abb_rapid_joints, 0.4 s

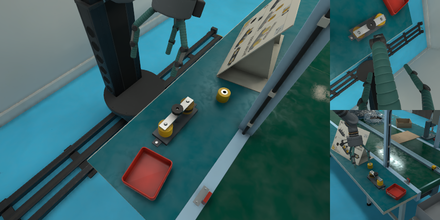R joints 61 -60 25 115 -41 54 -10, 451 -242 922, -5 -33 -94, 25 -92 30, 128. Torso joints 732. Camera 742 -566 1299, -36 45 -82, 77 64 1
MoveAbsJ [61.1,-59.6,24.5,115.2,-41.2,53.6,-9.9], vmax, fine, tool0;
g_MoveTo 128.0;
Set_torso [731.8];

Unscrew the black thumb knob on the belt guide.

MoveAbsJ [47.1,-36.6,28.4,107.7,-35.7,55.9,9.7], vmax, fine, tool0;
Set_torso [730.6];
